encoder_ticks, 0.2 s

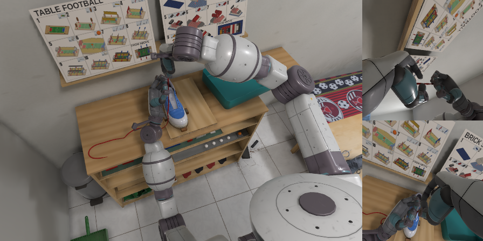R joints 131 17 -65 91 60 -102 75, 802 87 1172, 2 14 -99, 99 -14 0, 0, tips 25 50 133, 29 64 135, 9 56 79. L joints 59 5 -5 101 124 -29 42, 801 90 1125, -8 -53 84, -99 15 0, 6, tips 24 -39 133, 26 -78 135, 9 -54 93. Torso joints 316. Base. Camera 176 271 1826, 51 -20 -84, -37 -93 0
3536,2246,1307,3083,2734,893,2901,0,25,50,133,29,64,135,9,56,79,2719,2109,1987,3202,3459,1718,2520,6,24,-39,133,26,-78,135,9,-54,93,316,0,0,2048

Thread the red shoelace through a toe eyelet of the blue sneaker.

3536,2246,1307,3083,2734,893,2901,0,26,59,128,30,56,130,9,55,79,2719,2109,1987,3202,3458,1718,2520,7,24,-39,133,26,-78,135,9,-54,93,316,0,0,2048
